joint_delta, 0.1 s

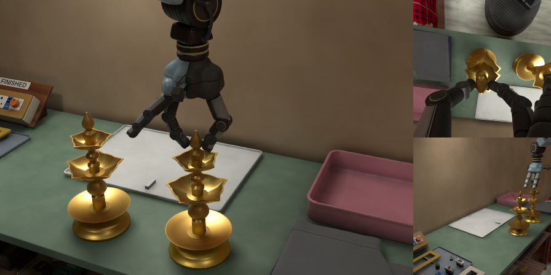R joints -1 15 -1 114 1 51 -122, 618 5 282, 0 1 -100, -52 85 1, 26, tips 0 -26 176, 30 124 157, 0 23 178, -30 125 157. Torso joints 486. Base. Camera 47 -746 780, 55 69 -46, 78 -63 -2

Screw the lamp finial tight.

R494500493500502500543497t500498500i500500500m500496500r500500500
